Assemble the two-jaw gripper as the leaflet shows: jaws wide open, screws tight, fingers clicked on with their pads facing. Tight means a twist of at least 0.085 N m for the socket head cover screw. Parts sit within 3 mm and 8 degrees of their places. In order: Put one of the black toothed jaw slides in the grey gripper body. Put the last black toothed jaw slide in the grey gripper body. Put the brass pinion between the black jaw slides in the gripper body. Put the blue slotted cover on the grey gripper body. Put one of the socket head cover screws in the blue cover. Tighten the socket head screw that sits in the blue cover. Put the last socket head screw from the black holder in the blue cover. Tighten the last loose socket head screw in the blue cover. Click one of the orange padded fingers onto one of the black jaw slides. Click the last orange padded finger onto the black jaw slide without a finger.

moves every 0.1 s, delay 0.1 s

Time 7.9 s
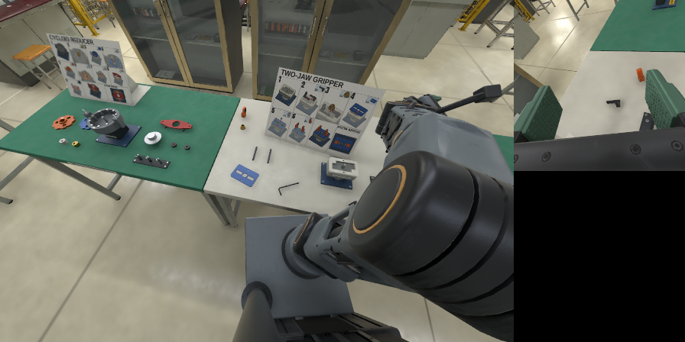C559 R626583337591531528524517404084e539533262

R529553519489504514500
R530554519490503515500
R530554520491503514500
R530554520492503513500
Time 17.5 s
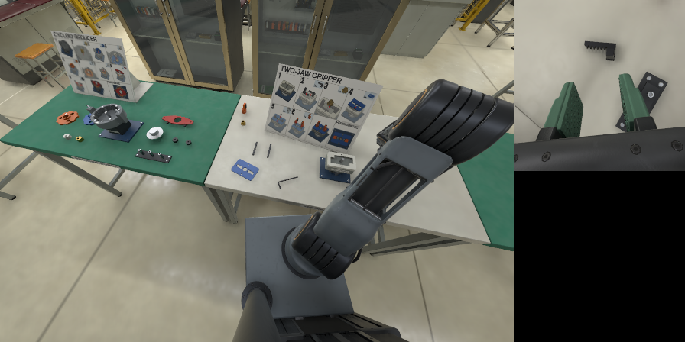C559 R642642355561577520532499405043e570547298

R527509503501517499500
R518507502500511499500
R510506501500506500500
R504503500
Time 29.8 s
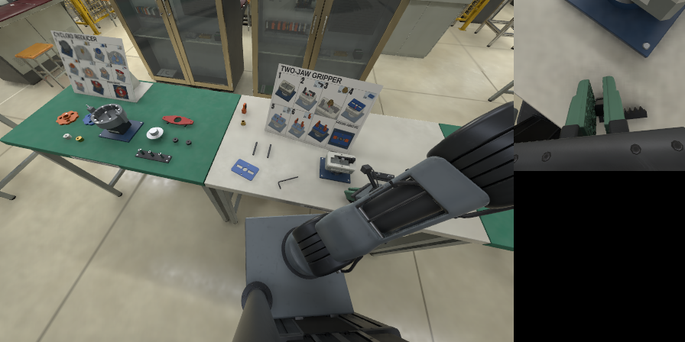C559 R591659317471583547585500553012e572541278

hold
R500492500
R500483501
R499472507500503496500
R497463516499508492500
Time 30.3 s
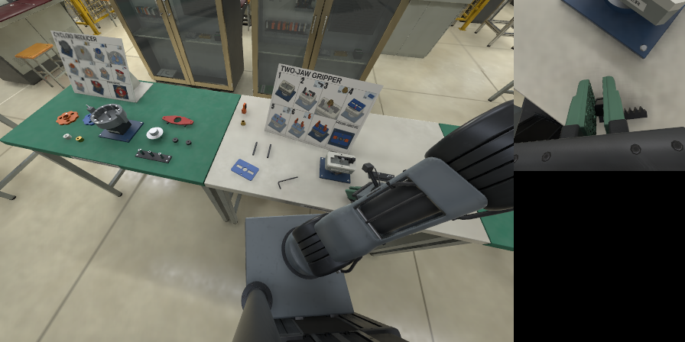C559 R591654317472583547585499552012e565538276

R493460527498514491500
R491463536498520492500
R491468541501524496500
R490472541504525499500
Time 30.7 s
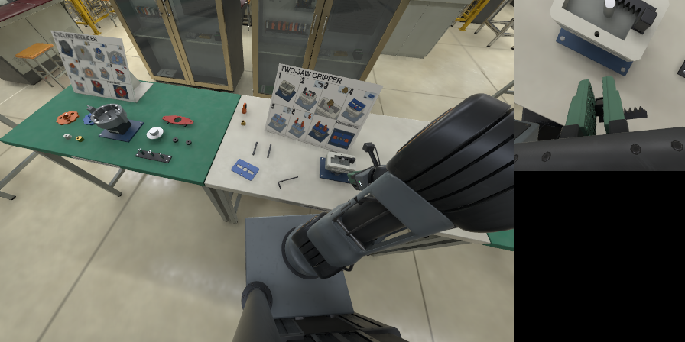C559 R588638330494587549595489530012e545533268

R490477540506526503500
R490482538507526505500
R492491533506522506500
R494498526505518507500
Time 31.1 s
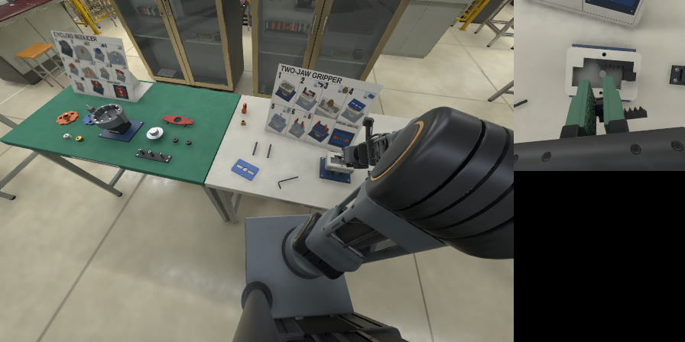C559 R584629347511583555599492492012e542533267

R496506516502512506500
R498509508499506504500
R499507503
hold
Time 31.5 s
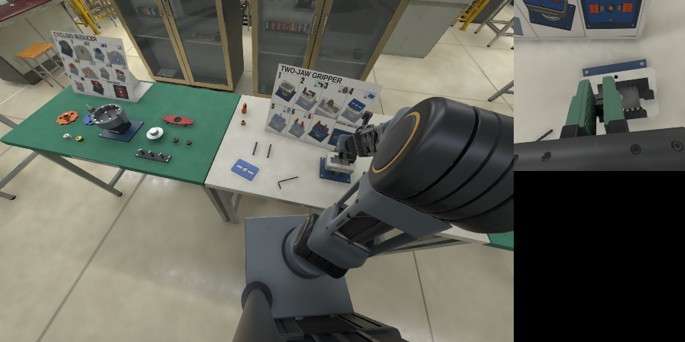C559 R583631353513583555597500477012e544533272

hold
hold
hold
R501502500
R501504500
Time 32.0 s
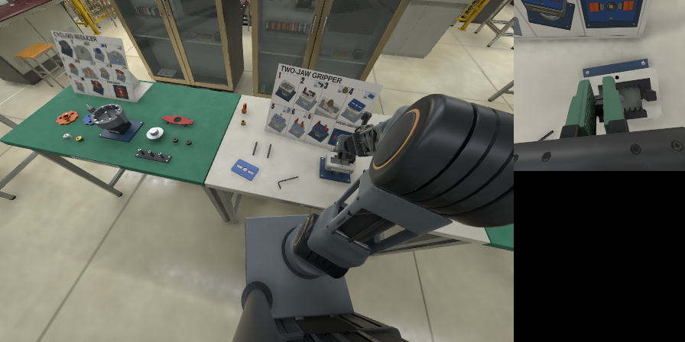C559 R583632353513583555597500477012e545533272

R501507500
R500509500
R500511500
R500512500
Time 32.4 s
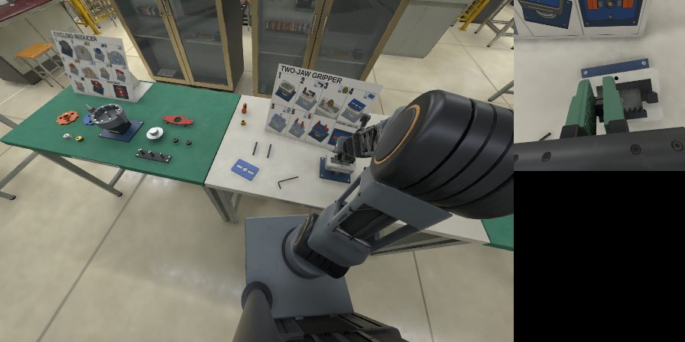C559 R583635353513583555597500477012e546534275

R500511500
R500509500
R500507499
R499504498
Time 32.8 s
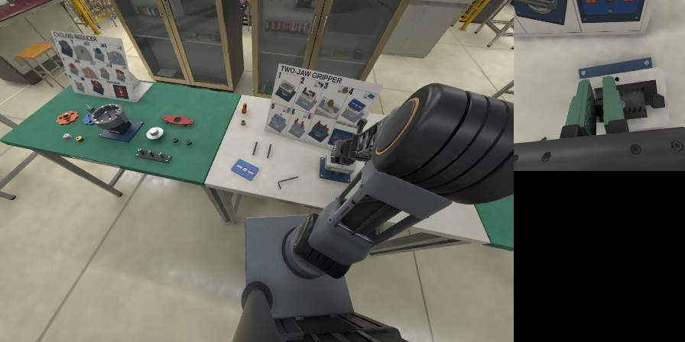C559 R583640353513583554597500477012e548534278

R497502498
R495503499
R493503501500501500500
R493503502
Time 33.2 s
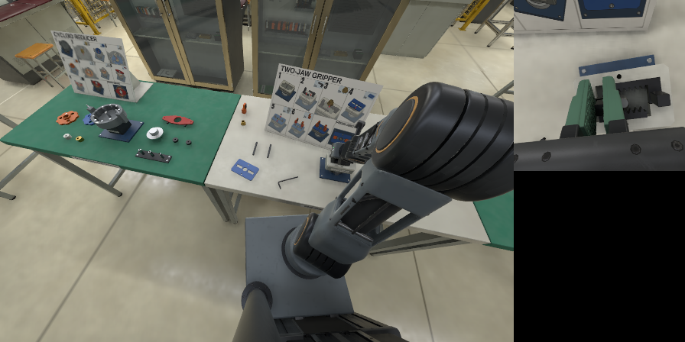C559 R581641352513583555597500477012e548534278

R493502502
R495502502
R496501501
R497501501
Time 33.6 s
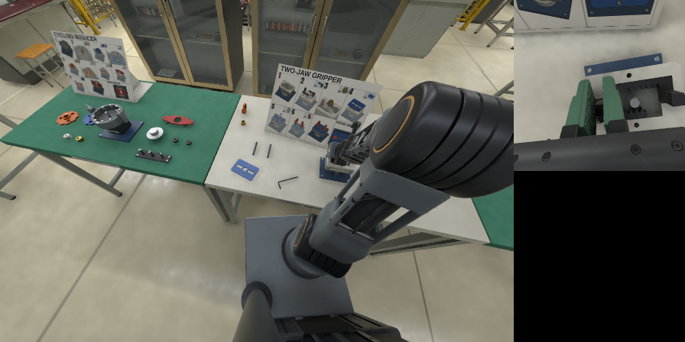C559 R579642353514583554597499477012e548534279

hold
hold
R500501501500500500515
R500501501500500500513
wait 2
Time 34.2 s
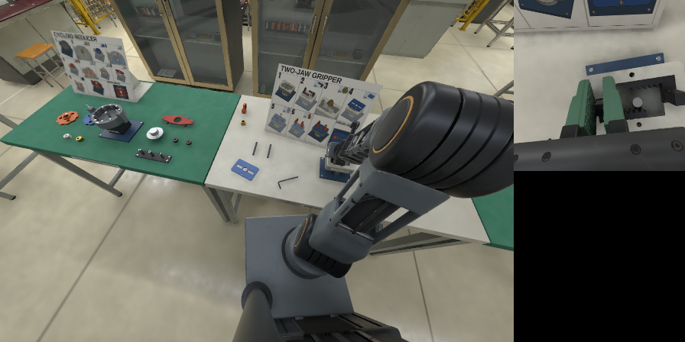C559 R579641353514583554597499477012e548534279

hold
R500499501
hold
hold
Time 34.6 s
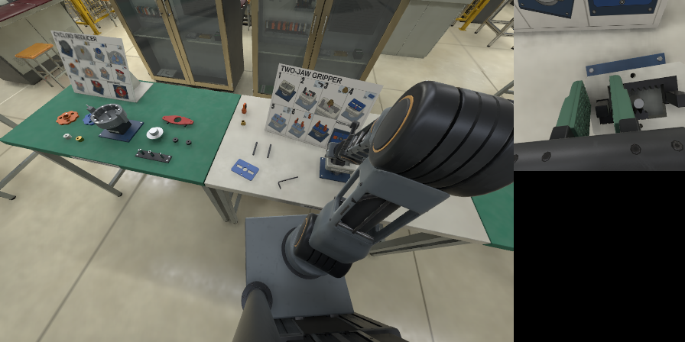C559 R578642353513583554597499477025e548534279

hold
R500492500
R499484501500499500500
R493477504501497499500
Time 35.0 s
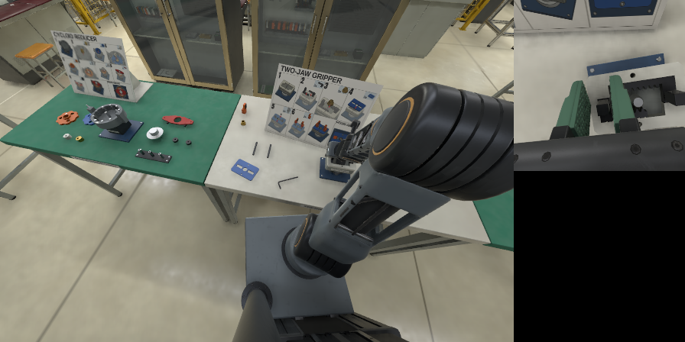C559 R578638354513583555597499477025e546534276

R484475511502494499524
R468481522502488500500
R453491532501482501500
R446499537500480502500
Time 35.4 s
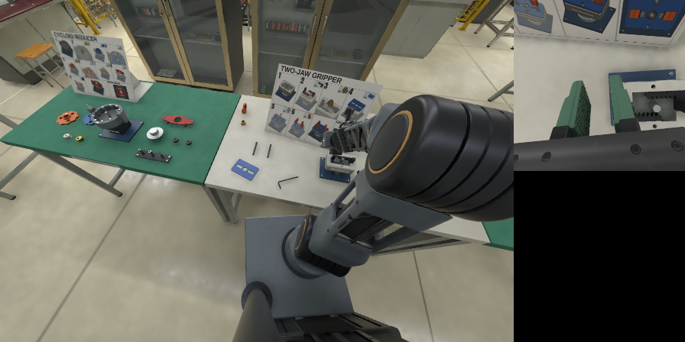C559 R565631362504581558600499494025e543533274

R445502538499480502500
R445504537499481501500
R445506537500482501500
R445507537500482502500
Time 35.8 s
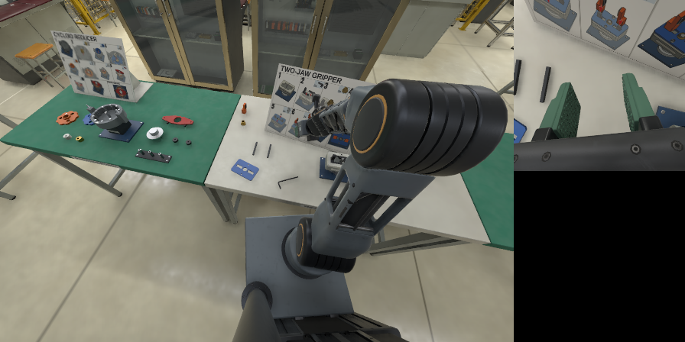C559 R542632378487582556598501522049e542536287

R445507537500483502500
R445508536501484501500
R446509536501485501500
R446510537502486502500
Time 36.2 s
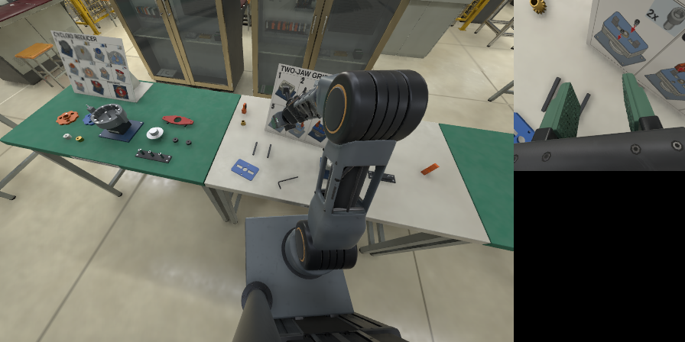C559 R519636394473582551590502544049e537543303

R447510537503487502500
R447511537503487501500
R448512536503488501500
R451514534504489502500
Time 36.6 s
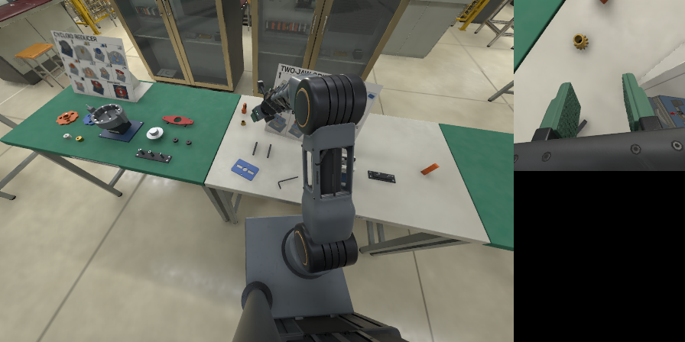C559 R496641410463580548580501560049e529554317

R457514530504491502500
R470512521503494501500
R482509512502496501500
R492505506
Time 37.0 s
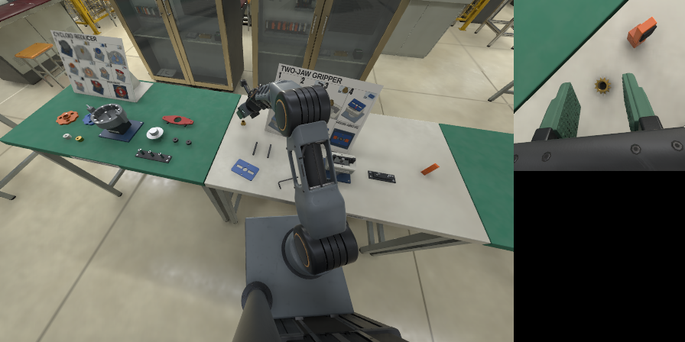C559 R482646419457577546573500568049e524565326

hold
hold
hold
R499506502501500500482
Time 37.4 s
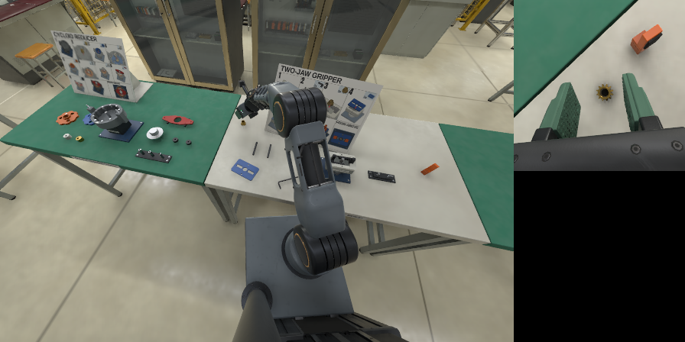C559 R482646420456577547573500569049e523566326

R497513504
R495522505
R495527505500501500500
R497524503
